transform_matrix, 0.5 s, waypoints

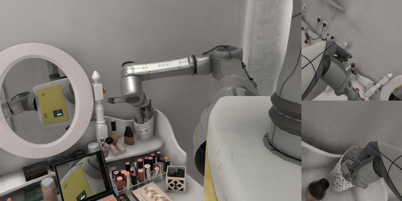R 316 -697 161, -6 -19 -98, -10 -98 19, 0, tips 17 43 133, 18 58 135, 7 48 68, -11 47 60. L 665 41 472, 6 -90 -43, -100 -5 -3, 104, tips 9 10 133, 25 -112 135, 7 -113 135, -11 -113 131. Camera 167 199 574, 12 -94 -33, -99 -11 -3
right matrix: 0.993 -0.101 -0.063 0.316 -0.111 -0.976 -0.186 -0.697 -0.043 0.191 -0.981 0.161; gripper: 0.000; thumb: 0.017 0.043 0.133; index: 0.018 0.058 0.135; middle: 0.007 0.048 0.068; ring: -0.011 0.047 0.060
left matrix: -0.003 -0.998 0.060 0.665 -0.428 -0.053 -0.902 0.041 0.904 -0.028 -0.427 0.472; gripper: 0.104; thumb: 0.009 0.010 0.133; index: 0.025 -0.112 0.135; middle: 0.007 -0.113 0.135; ring: -0.011 -0.113 0.131

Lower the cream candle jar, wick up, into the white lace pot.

right matrix: 0.993 -0.101 -0.066 0.315 -0.113 -0.968 -0.222 -0.696 -0.041 0.228 -0.973 0.196; thumb: 0.017 0.039 0.134; index: 0.018 0.062 0.135; middle: 0.007 0.048 0.070; ring: -0.011 0.046 0.063
left matrix: -0.004 -0.998 0.060 0.665 -0.427 -0.053 -0.903 0.041 0.904 -0.029 -0.426 0.472
